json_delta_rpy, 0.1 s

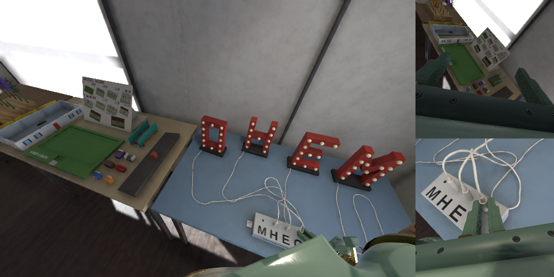R 152 -392 66, 83 13 -54, 15 -99 1, 11. L 362 446 616, 95 10 -29, 18 -96 23, 110. Base. Head -17 44. Camera 108 -23 687, 68 -21 -70, -29 -96 0

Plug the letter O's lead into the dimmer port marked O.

{"right": {"position": {"x": 0.2, "y": -0.1, "z": -2.4}, "grip": 0.00}}
